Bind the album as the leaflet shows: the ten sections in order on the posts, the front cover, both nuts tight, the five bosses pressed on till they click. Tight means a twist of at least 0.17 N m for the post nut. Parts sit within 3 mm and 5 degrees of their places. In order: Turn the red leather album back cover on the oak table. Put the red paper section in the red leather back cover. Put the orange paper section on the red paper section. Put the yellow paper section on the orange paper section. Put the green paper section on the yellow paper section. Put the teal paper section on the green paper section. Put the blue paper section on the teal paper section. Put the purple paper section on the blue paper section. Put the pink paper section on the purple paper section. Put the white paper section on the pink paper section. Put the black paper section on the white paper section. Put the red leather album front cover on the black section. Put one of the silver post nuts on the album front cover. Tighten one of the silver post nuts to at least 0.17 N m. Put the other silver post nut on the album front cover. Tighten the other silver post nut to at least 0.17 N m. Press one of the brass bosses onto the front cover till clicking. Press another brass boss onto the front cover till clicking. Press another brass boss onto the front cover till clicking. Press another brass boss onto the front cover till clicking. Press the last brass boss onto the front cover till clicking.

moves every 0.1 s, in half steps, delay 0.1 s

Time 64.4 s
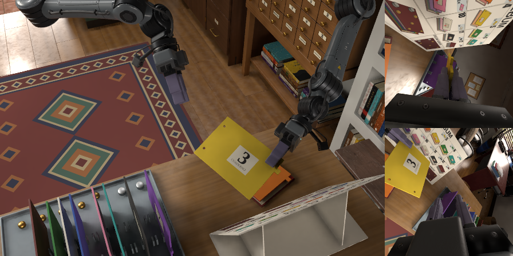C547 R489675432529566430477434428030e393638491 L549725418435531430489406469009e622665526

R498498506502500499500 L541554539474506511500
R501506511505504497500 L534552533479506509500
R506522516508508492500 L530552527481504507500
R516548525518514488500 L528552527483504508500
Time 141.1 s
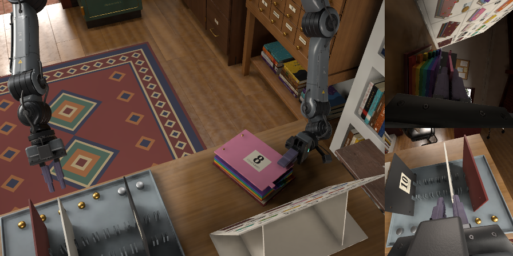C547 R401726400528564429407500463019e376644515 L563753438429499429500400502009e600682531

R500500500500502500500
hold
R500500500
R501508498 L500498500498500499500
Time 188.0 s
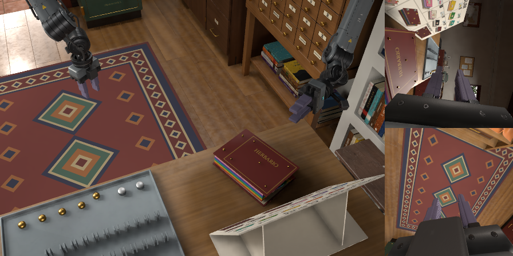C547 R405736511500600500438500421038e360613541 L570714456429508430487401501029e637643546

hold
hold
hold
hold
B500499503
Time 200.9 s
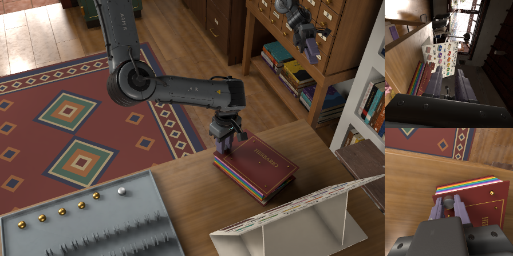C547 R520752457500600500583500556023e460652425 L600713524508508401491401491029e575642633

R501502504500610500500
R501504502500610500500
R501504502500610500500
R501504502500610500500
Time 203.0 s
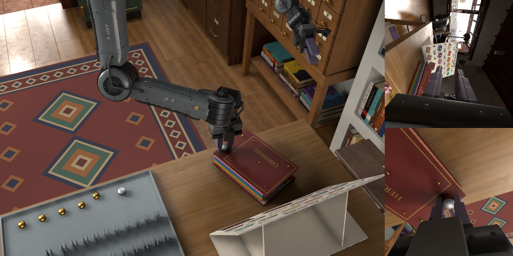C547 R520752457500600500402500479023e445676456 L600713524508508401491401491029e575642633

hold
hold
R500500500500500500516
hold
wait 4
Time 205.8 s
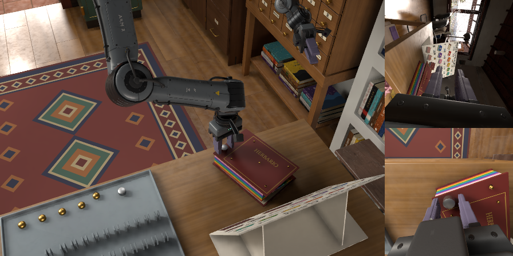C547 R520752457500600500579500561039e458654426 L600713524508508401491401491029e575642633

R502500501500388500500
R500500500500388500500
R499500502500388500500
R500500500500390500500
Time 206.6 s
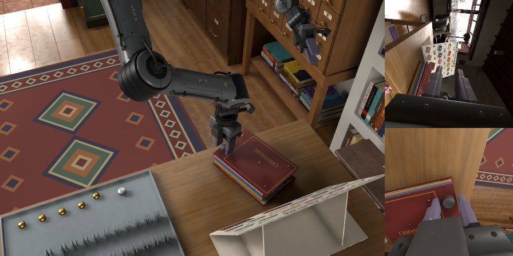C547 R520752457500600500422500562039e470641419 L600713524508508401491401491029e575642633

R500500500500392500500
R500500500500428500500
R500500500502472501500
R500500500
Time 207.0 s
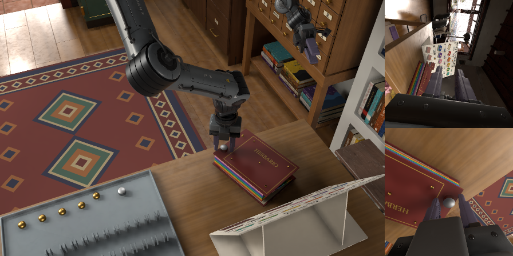C547 R520752457500600500401500514039e474637418 L600713524508508401491401491029e575642633

hold
R500500500500500500478
hold
R500500500
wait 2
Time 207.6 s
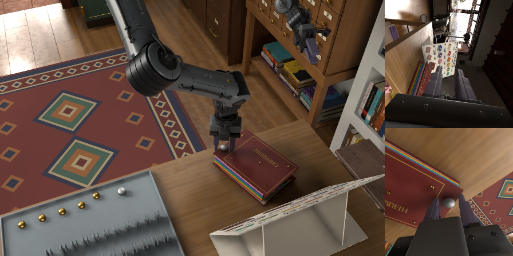C547 R520752457500600500401500513039e474637418 L600713524508508401491401491029e575642633

hold
hold
hold
R500500500500504500500
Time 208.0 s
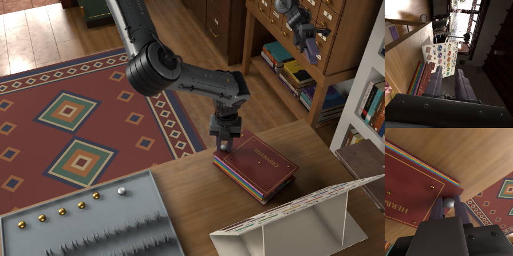C547 R520752457500600500401500513024e474637418 L600713524508508401491401491029e575642633

R500500500500538500493
R500500500498582499504
R500500500498606499500
R500500500500612500500
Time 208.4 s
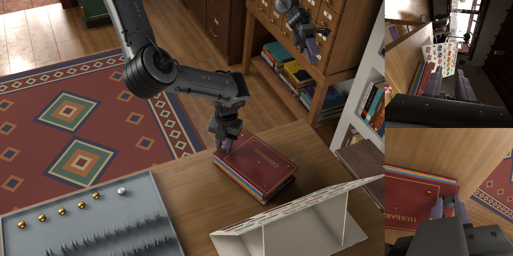C547 R520752457500600500415500552023e472639419 L600713524508508401491401491029e575642633

R500500500501612498500
R500500500500610500500
R500500500500610500500
R500500500500612500500
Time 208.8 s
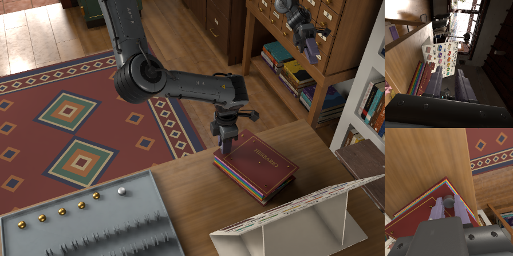C547 R520752457500600500482500598024e466646421 L600713524508508401491401491029e575642633

R499500502500612500500
R499500502500612500500
R499500502500610500500
R499500502498610499500
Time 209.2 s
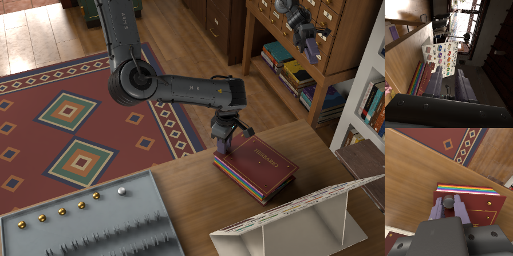C547 R520752457500600500570500571024e459653425 L600713524508508401491401491029e575642633

R499500502500612500500
R499500502500612500500
R499500502500610500500
R501500502500610500500
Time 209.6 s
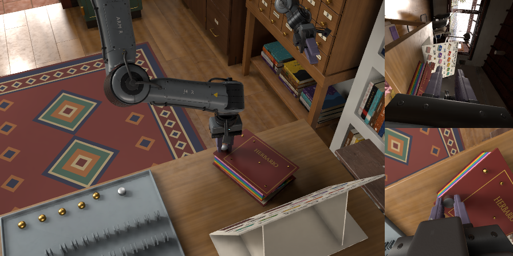C547 R520752457500600500600500495024e455658429 L600713524508508401491401491029e575642633

R501500502500612500500
R501500502501612498500
R501500502501610498500
R501500502500610500500
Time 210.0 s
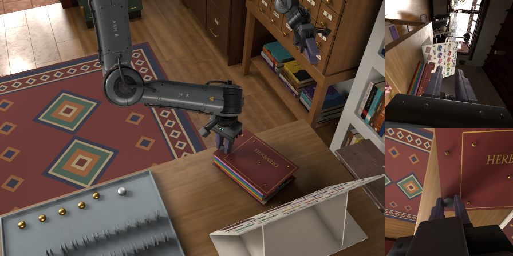C547 R520752457500600500570500428024e452662433 L600713524508508401491401491029e575642633

R501500502500612500500
R502500501501612498500
R502500501501610498500
R502500501500610500500e489520532
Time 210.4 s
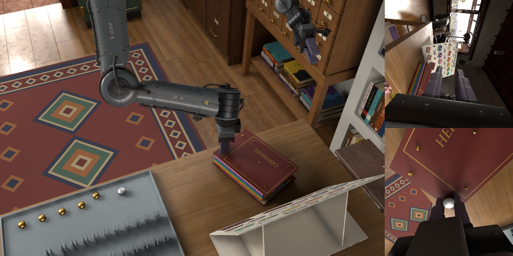C547 R520752457500600500493500400024e448668440 L600713524508508401491401491029e575642633

R502500501500612500500
R502500501500612500500
R502500501500612500500
R502500501498608499500
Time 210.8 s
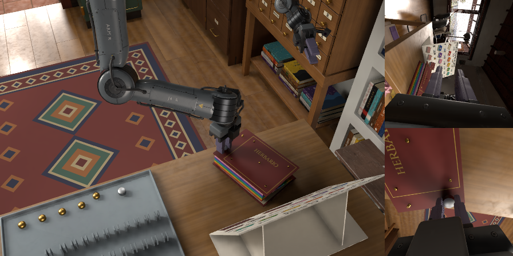C547 R520752457500600500420500440024e446673449 L600713524508508401491401491029e575642633

R502500501498572499500
R500500500500528500500
hold
hold
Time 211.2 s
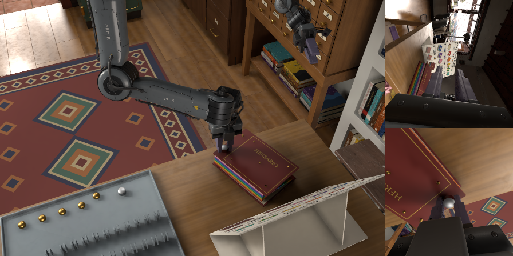C547 R520752457500600500402500479024e445676457 L600713524508508401491401491029e575642633

R500500500500500500516
hold
hold
hold
hold
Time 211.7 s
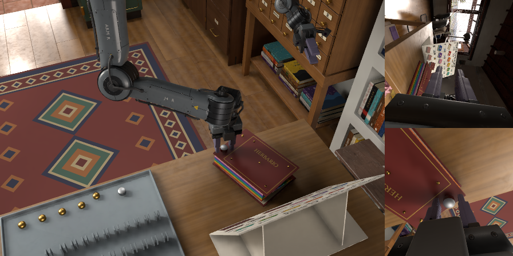C547 R520752457500600500402500479040e445676457 L600713524508508401491401491029e575642633

hold
R500500500500496500500
R502500501500462500500
R502500501500418500500
R501500498500394500500
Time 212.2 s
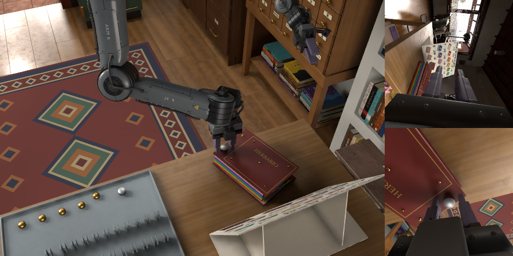C547 R520752458500600500409500459040e445674452 L600713524508508401491401491029e575642633

R498500499502388501500
R498500499502388501500
R500500500500390500500
R500500500500390500500
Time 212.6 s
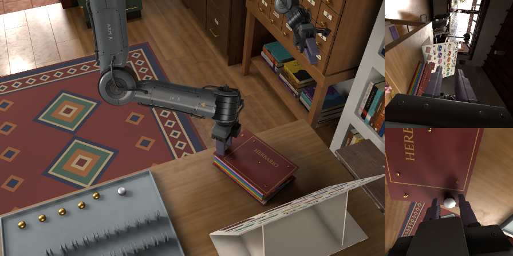C547 R520752457500600500460500408040e447670444 L600713524508508401491401491029e575642633

R500500500500390500500
R500498500500390500500
R500498500500388500500
R500500500500388500500
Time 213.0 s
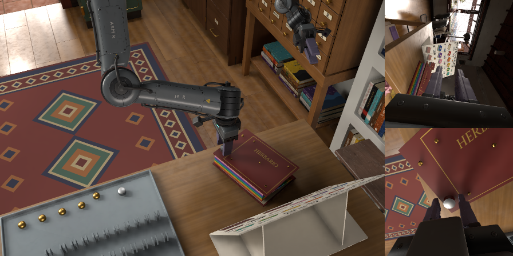C547 R520752457500600500551500414040e451663435 L600713524508508401491401491029e575642633

R500500500499388502500
R500500500499390502500
R500500500502390501500
R500500500502388501500
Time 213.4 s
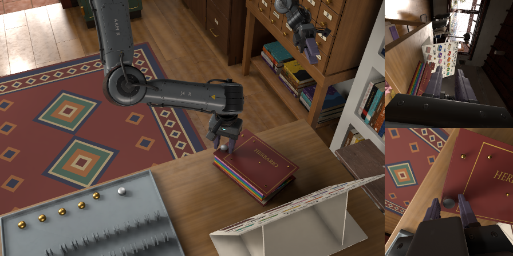C547 R520752457500600499596500471040e454660431 L600713524508508401491401491029e575642633

R500500500500390500500
R500500500500390500500
R500500500500388500500
R501498498500388500500
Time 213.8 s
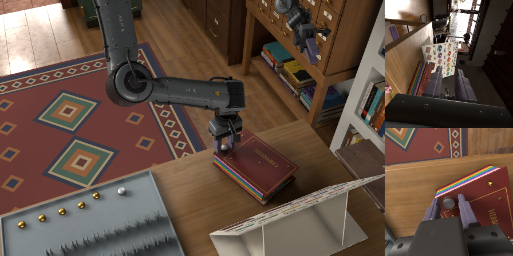C547 R520752457500600500579500562040e459653425 L600713524508508401491401491029e575642633

R500498500500390500500
R500500500500390500500
R500500500502388501500
R500500500502388501500e529468485
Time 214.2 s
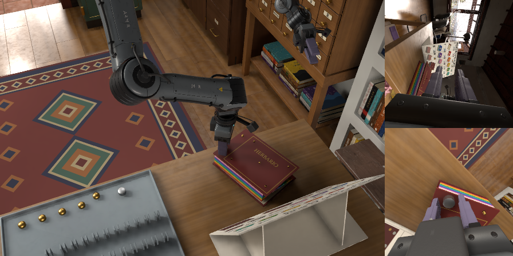C547 R520752457500600500517500599040e463649422 L600713524508508401491401491029e575642633

R500500500500388500500
R500500500500390500500
R499500502500390500500
R500498500500390500500
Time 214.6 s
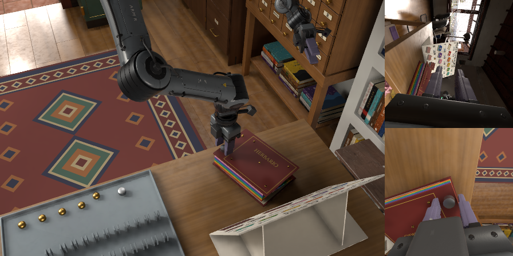C547 R520752457500600500429500570040e470641419 L600713524508508401491401491029e575642633

R502498501500392500500
R500500500500426500500
hold
R500500500500496500500
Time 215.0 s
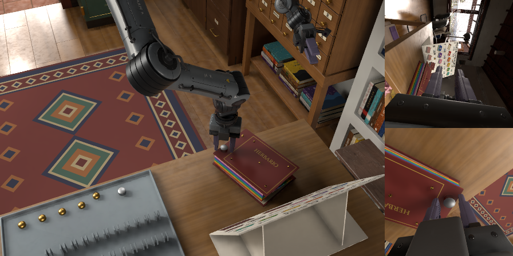C547 R520752457500600500401500514040e474637418 L600713524508508401491401491029e575642633

hold
R500500500500500500477
R500500500
hold
hold
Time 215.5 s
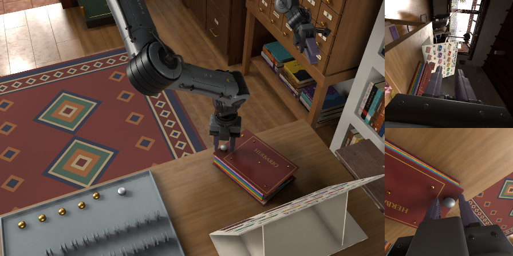C547 R520752457500600500401500513034e475637418 L600713524508508401491401491029e575642633

hold
hold
R500500500500504500500
R500500500500538500500
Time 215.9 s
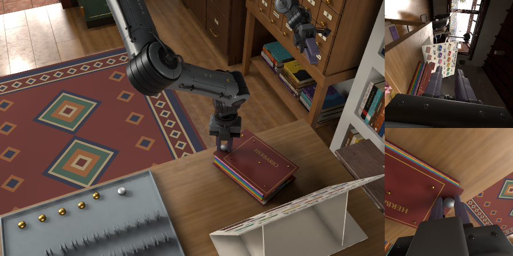C547 R520752457500600500401500514024e475637418 L600713524508508401491401491029e575642633

R500500500500582500490
R500500500500606500500
R500500500500610500500
R500500500500610500500
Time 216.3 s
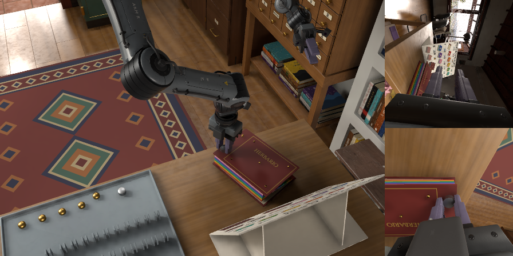C547 R520752457500600500428500569024e471641419 L600713524508508401491401491029e575642633

R500500500500612500500
R500500500500612500500
R500500500501612498500
R500500500501610498500
